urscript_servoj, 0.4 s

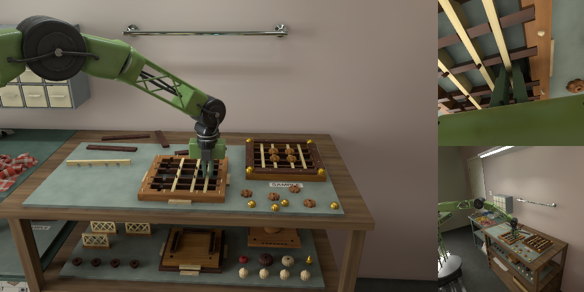R joints 13 79 47 1 54 -50, 1123 -239 15, 1 1 -100, 59 -81 0, 8. Torso joints 816. Base. Camera 352 -943 625, 69 59 -42, 64 -76 -1
servoj([0.2234, 1.3749, 0.8121, 0.0147, 0.9493, -0.8648])
rq_move(234)
set_torso([0.816])
set_base([0.000, 0.000, 0.0000])

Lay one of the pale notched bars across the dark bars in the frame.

servoj([0.2233, 1.3815, 0.8075, 0.0137, 0.9461, -0.8640])
rq_move(207)
set_base([0.000, 0.000, -0.0002])
